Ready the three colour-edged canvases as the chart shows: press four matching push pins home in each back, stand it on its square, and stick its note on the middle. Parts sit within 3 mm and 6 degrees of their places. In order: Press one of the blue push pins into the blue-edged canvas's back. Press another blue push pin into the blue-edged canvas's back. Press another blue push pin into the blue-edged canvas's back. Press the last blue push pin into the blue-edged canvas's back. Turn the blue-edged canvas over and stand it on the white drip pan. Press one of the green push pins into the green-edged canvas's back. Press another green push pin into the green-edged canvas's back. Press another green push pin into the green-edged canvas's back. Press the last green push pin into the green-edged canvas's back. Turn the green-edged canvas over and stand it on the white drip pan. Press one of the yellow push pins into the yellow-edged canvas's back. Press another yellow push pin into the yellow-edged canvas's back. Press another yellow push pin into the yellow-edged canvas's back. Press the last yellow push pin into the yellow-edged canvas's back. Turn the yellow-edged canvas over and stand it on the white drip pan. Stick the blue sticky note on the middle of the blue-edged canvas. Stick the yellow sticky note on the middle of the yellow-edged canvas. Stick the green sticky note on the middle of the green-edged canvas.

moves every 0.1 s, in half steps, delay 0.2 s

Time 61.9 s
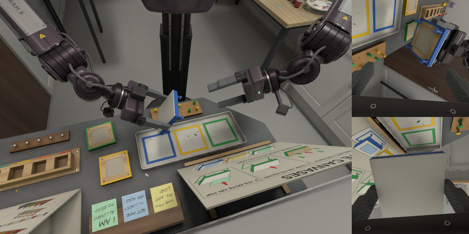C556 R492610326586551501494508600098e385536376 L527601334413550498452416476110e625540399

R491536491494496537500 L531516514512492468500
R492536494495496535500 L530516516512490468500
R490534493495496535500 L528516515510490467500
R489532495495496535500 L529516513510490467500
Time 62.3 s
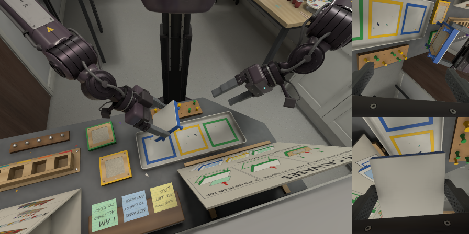C556 R490619324569573502488509599098e391531369 L534605337428569499435432466110e625537400

R487532494495494535500 L531514514510490467500
R487534494495494535500 L531514514508488468500e495484478
R490532493495496535500e574480463 L530514516508488468500
R489532495497494536500e578482465 L530514516508488468500
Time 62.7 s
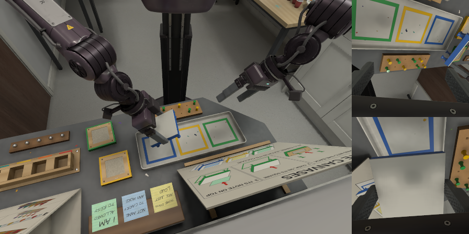C556 R488627322547588501482508598098e402526362 L541609340447585499424453455110e625535397

R487530494497494536500 L532514517506488468500
R487530494497494536500 L532514517504486467500
R487528494496494533500 L531512514504486467500
R489522495498496528500e562516484 L529512513505488469500
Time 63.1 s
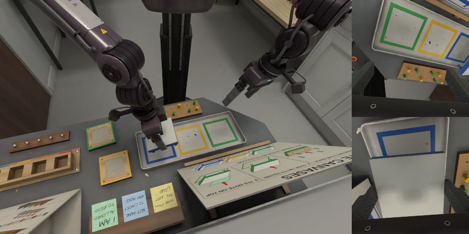C556 R486634321521598501476504597098e417523354 L548613343470595499420474446110e623532393

R490516498499498522500e540524490 L526512514503488470500e477482463
R494508499499498513500 L523508513501488474500e476476465
L517504510500492480500e483484475
L509502509501496487500e489492482
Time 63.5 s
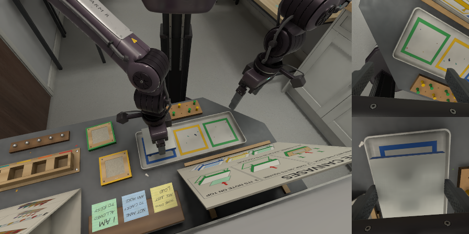C556 R484639319501600501473500596098e430525351 L555616345493600499422494437110e619530387

R498500504500500500500 Le491498487
L499498502
hold
hold
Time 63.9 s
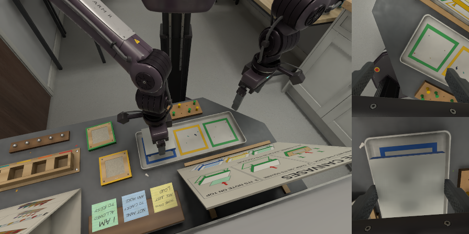C556 R484639319500600500473500596098e431525350 L557616346500600500424500435110e617528383

hold
hold
L494498504
hold
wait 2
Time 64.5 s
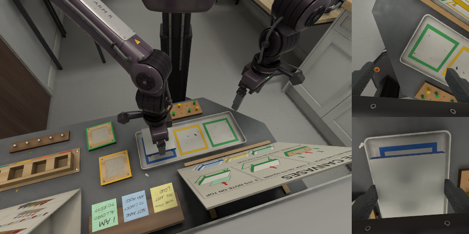C556 R484639319500600500473500596098e432525350 L557616346500600500424500435110e617528383

R497514503
R495528502
R495534502
R497532503 L497498501
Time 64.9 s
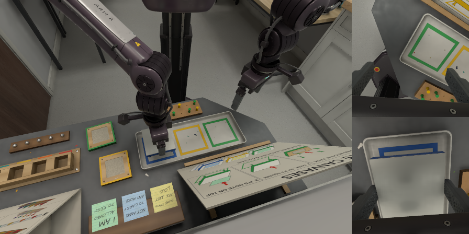C556 R484642319500600500473500596098e432526350 L557616346500600500424500435110e617528383

R498526504
R499516502
R497508501
hold
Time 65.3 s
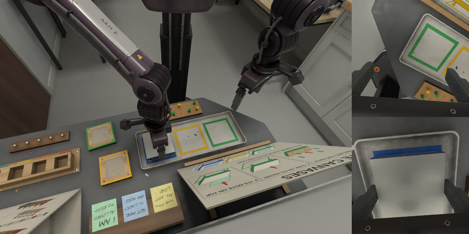C556 R483648319500600500473500596098e433531350 L557616346500600500424500435110e617528383

hold
hold
R498500504500500500512
hold
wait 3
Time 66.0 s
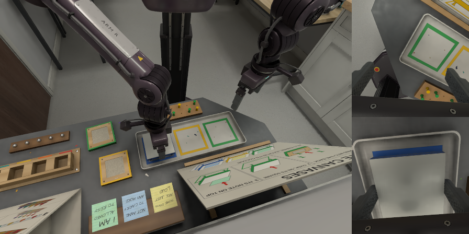C556 R483649319500600500473500596098e434531350 L557616346500600500424500435110e617528383

R497498501
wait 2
R499486502
R499464502
R498448514498500499460
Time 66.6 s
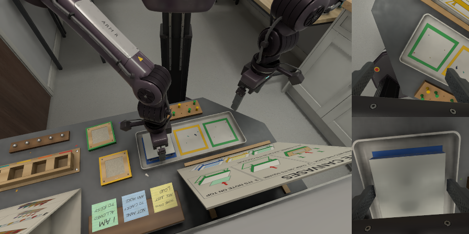C556 R483649319500600500473500596110e434532350 L557616346500600500424500435110e617528383

R499446535500500500460
R501462560500500500460
R502488582
R503508596
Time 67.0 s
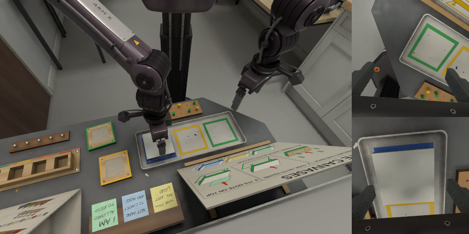C556 R483639323500600500472500596110e430525351 L557616346500600500424500435110e617528383

R504518598502500501460
R503522594502500501460
R503524589500500500460
R502520578500500500460
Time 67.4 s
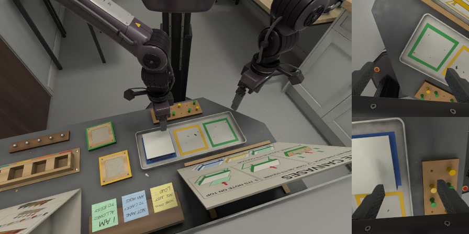C556 R485640342500600500472500596073e426525351 L557616346500600500424500435110e617528383

R502514558500500500460
R500508533
R499502513
R498500505
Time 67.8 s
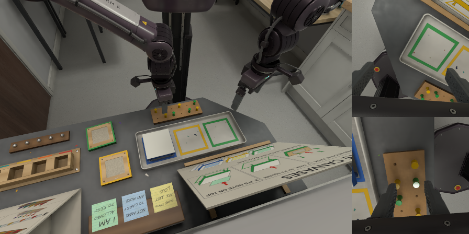C556 R486644359500600500473500596035e428530351 L557616346500600500424500435110e617528383

hold
hold
R499516502
R499534502
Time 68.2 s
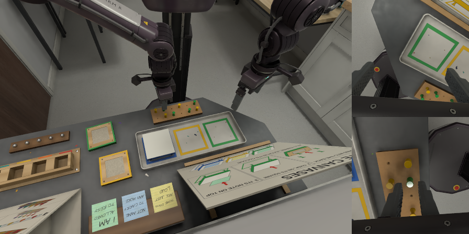C556 R486645360500600500473500596023e428530351 L557616346500600500424500435110e617528383

R499534502
R499526502
R497514501
hold
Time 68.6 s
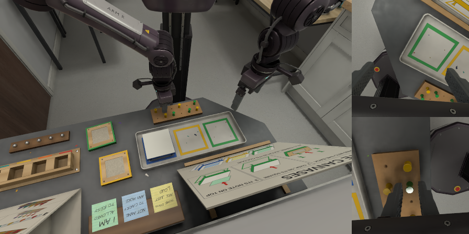C556 R486650360500600500473500596023e429534350 L557616346500600500424500435110e617528383

hold
R499498502500502500477
hold
hold
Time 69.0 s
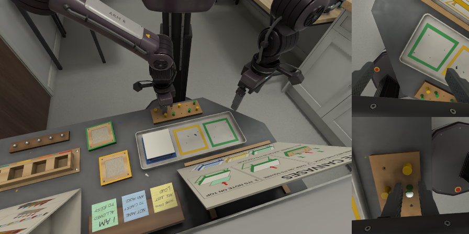C556 R486652360500600500473500596023e430535350 L557616346500600500424500435110e617528383

hold
hold
hold
hold
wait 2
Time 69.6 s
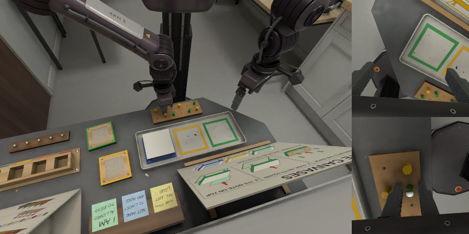C556 R486652360500600500473500596020e430535350 L557616346500600500424500435110e617528383

hold
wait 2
R499496502
R499482502
R497466501
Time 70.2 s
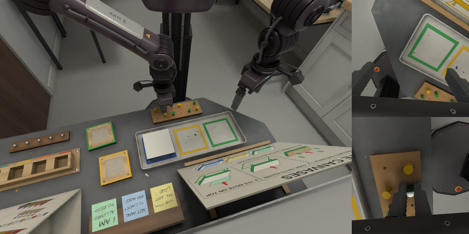C556 R486652360500600500473500596010e430535350 L557616346500600500424500435110e617528383

R497464501
R499468502
R498482504
R499494502
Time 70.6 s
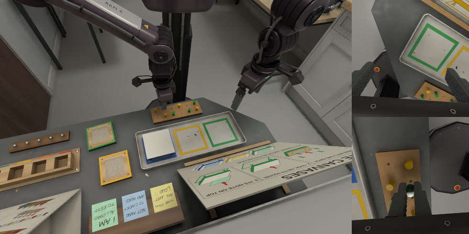C556 R486646360500600500473500596010e428532350 L557616346500600500424500435110e617528383

hold
hold
R476484496501506498500
R449470486501516498500e442470515
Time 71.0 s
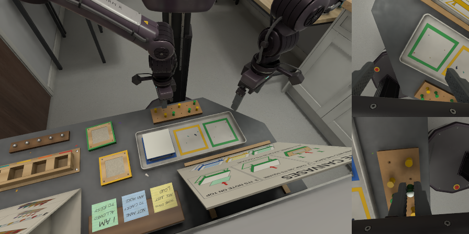C556 R486644360500600500473500596010e428530351 L557616346500600500424500435110e617528383

R425474477500522500500e416480525
R408486471500526500500e399506538
R400500468500526500500e392526550
R399510467500526500500e403530555
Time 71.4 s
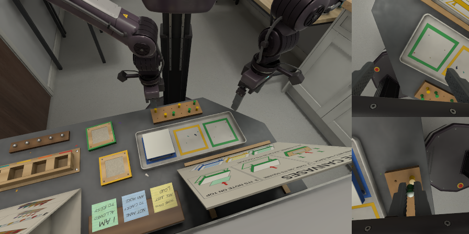C556 R474639356500600500486500599010e416527354 L557616346500600500424500435110e617528383

R401514466499528502500e416526558
R402518469499528502500e431520554
R406518470500526500500
R412516471500524500500
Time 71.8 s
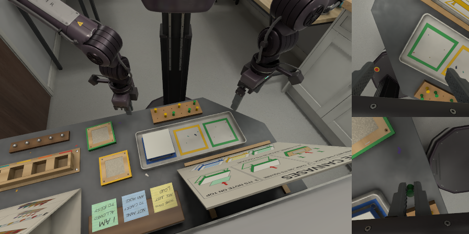C556 R452642349500600500507500600010e394532367 L557616346500600500424500435110e617528383

R431514477497518501500e467516538
R454510486497512501500e479518526
R477504494500506500500
R494500499500502500500
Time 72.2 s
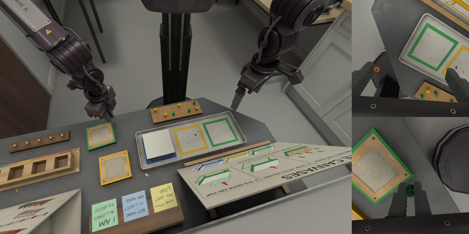C556 R434645343500600500523500597010e384535378 L557616346500600500424500435110e617528383

hold
hold
hold
hold
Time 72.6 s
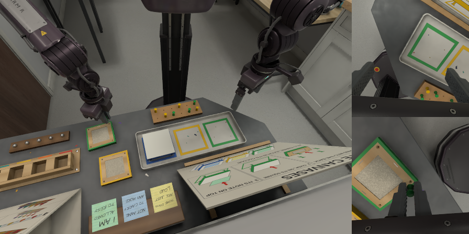C556 R432646343500600500525500597010e382535380 L557616346500600500424500435110e617528383

R502498501
hold
R502498501
hold
R501498503
hold
R499508502
R499524502
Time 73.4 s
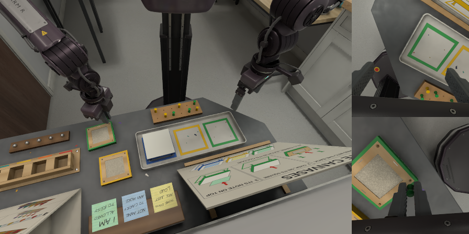C556 R433646343500600500525500597010e382535379 L557616346500600500424500435110e617528383

R499530502
R499524502
R499518502
R499518502
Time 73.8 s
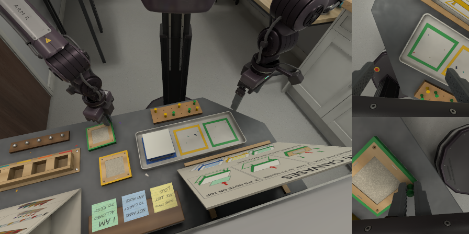C556 R433651342500600500525500597010e383537378 L557616346500600500424500435110e617528383

R499518502
R499514502
R499508502
R499502502
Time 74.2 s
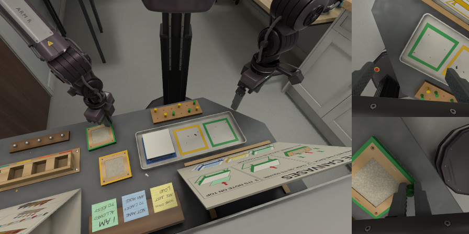C556 R433652342500600500525500597010e384538378 L557616346500600500424500435110e617528383

R499500502
R499498502
hold
hold
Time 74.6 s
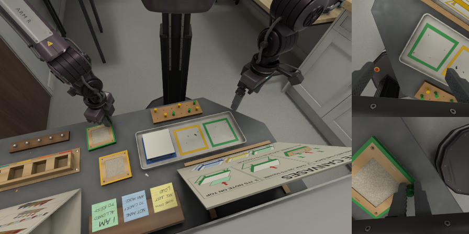C556 R433652342500600500525500597010e384538378 L557616346500600500424500435110e617528383

R500498504500500500513
hold
hold
hold
hold
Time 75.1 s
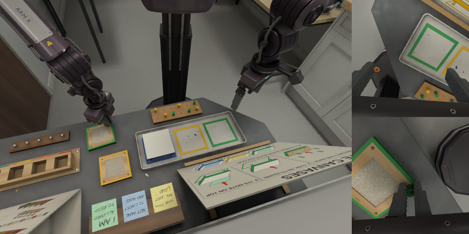C556 R433652343500600500525500597011e384538378 L557616346500600500424500435110e617528383

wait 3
R500496500
R500474500
R503450503
R521440507500494500500
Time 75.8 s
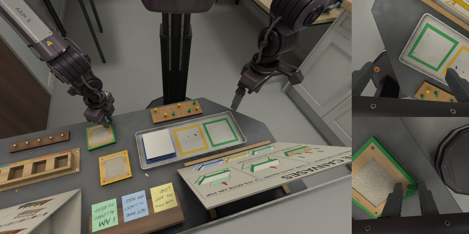C556 R433652342500600500525500597023e384538378 L557616346500600500424500435110e617528383

R543442511500488500500
R569460516500482500500
R590480519500478500500e552494444
R600496521502478501500e566498431
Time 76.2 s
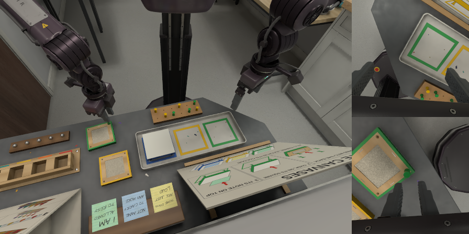C556 R437640343501600500520500598023e383534379 L557616346500600500424500435110e617528383

R602504522500478500500
R599510523500478500500
R597512522500478500500
R597514522500476500500
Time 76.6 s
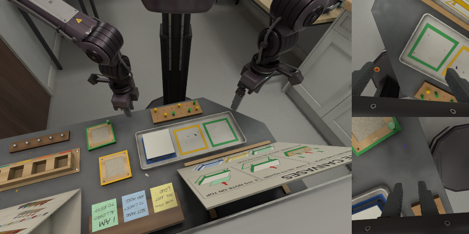C556 R459638347500600500504500600023e396534365 L557616346500600500424500435110e617528383

R598514521500478500500
R592516520500478500500
R586516519499480497500
R565512516499484497500
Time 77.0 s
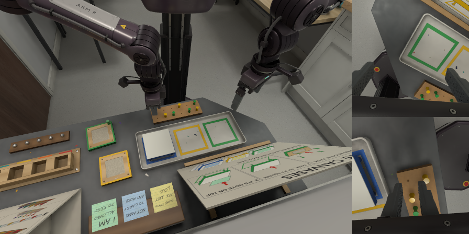C556 R481641351499600500486500599023e416539354 L557616346500600500424500435110e617528383

R543506511498490499500
R521502507500496500500
hold
hold
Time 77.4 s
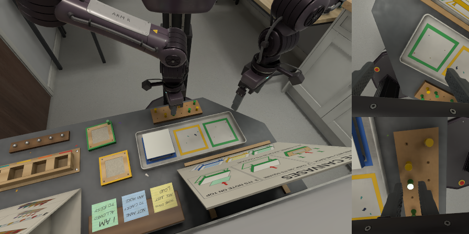C556 R496644354500600500474500597023e430542351 L557616346500600500424500435110e617528383

hold
hold
R497500501
R496500500
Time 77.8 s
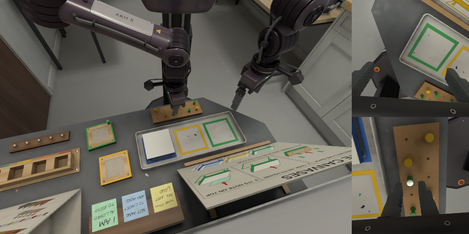C556 R497644354500600500474500596023e431542351 L557616346500600500424500435110e617528383

hold
hold
hold
R497516501
R497532503
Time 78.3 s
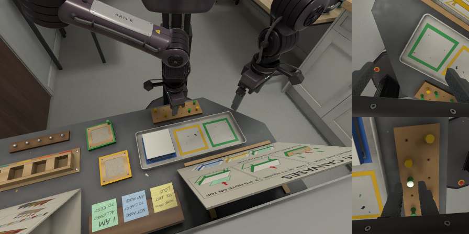C556 R497645354500600500474500596023e431542351 L557616346500600500424500435110e617528383

R498534504
R499526502
R499514502
hold
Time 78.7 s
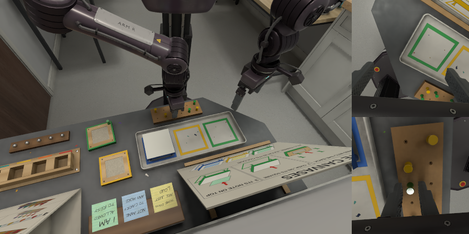C556 R496651354500600500474500596023e432546351 L557616346500600500424500435110e617528383

hold
R497498501498500499477
hold
hold
hold
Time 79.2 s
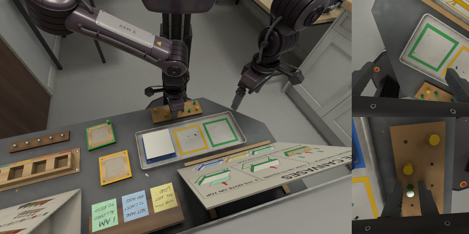C556 R497652354500600500474500596023e432547351 L557616346500600500424500435110e617528383

hold
hold
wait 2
R498496504
R498482504
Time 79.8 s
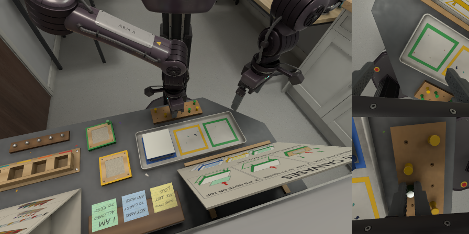C556 R496652354500600500474500596010e432547351 L557616346500600500424500435110e617528383

R499466502
R499464502
R497468501
R497480503
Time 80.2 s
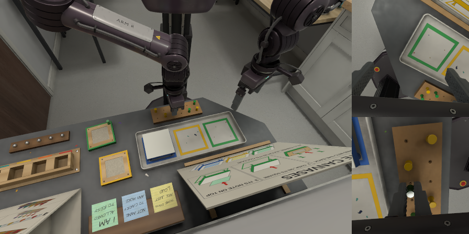C556 R497647354500600499474501596010e431545351 L557616346500600500424500435110e617528383

hold
hold
hold
R480486491500506500500
R457472478500512500500
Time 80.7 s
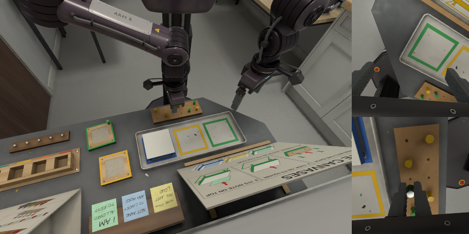C556 R496644354500600500474500596010e430542351 L557616346500600500424500435110e617528383

R435474468501516498500
R420484459501520498500
R412496453500524500500e430482523
R410504452499524502500
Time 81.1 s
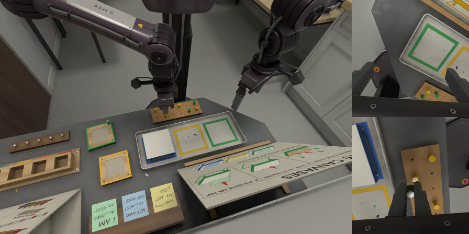C556 R486639349501600500483500599010e421539352 L557616346500600500424500435110e617528383

R412508453500522500500
R412512456500522500500
R412514456500522500500
R411516455500522500500
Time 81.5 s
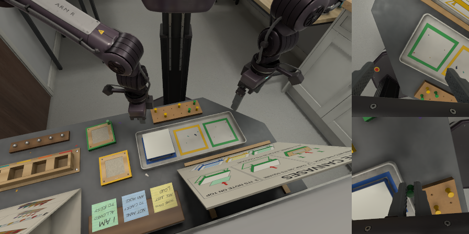C556 R466641338500600500501500600010e406536359 L557616346500600500424500435110e617528383

R415516455499522502500
R424514459499520502500
R441510471500516500500
R461506480498510499500
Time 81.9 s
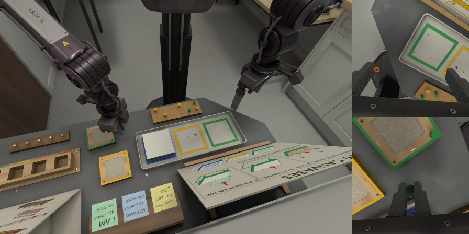C556 R447644328500600500518500598010e396537365 L557616346500600500424500435110e617528383

R480502491498506499500
hold
hold
hold
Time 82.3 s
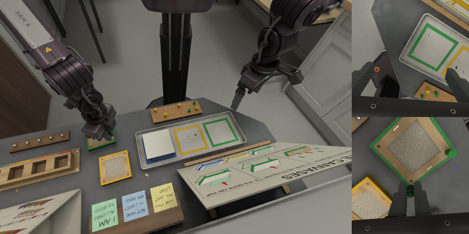C556 R439646324501600500525500597010e393537368 L557616346500600500424500435110e617528383

hold
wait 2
R504498502
hold
hold
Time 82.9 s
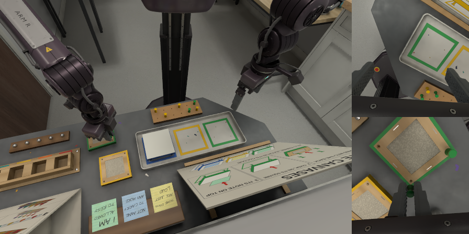C556 R439646324501600500525500597010e393537368 L557616346500600500424500435110e617528383

hold
R498512504
R498524504
R498524504
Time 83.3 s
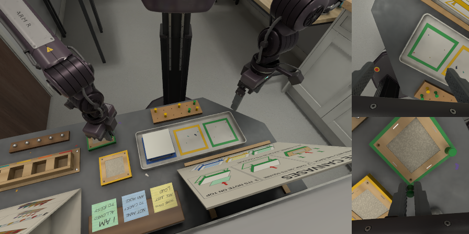C556 R440646324501600500525500597010e393537368 L557616346500600500424500435110e617528383

R499518502
R499514502
R499514502
R499518502
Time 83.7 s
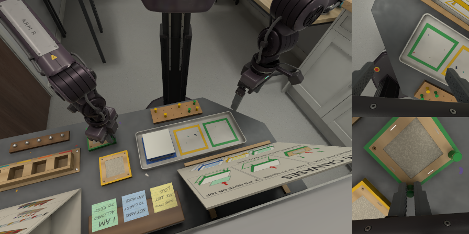C556 R440651324500600500525500597010e394539367 L557616346500600500424500435110e617528383

R499520502502500501500
hold
hold
R498506504
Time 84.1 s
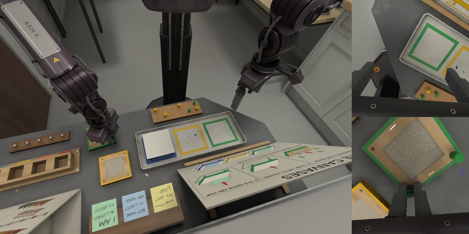C556 R440652324500600500525500597010e395540366 L557616346500600500424500435110e616528383

R498500504
hold
R499498502
hold
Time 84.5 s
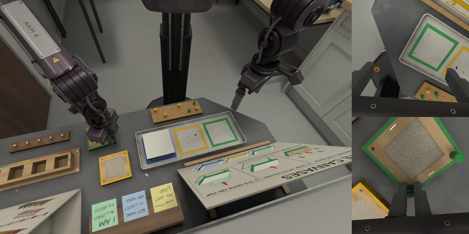C556 R440652324500600500525500597010e395540367 L557616346500600500424500435110e617528383

hold
R500500504500500500513
hold
hold
R499500502
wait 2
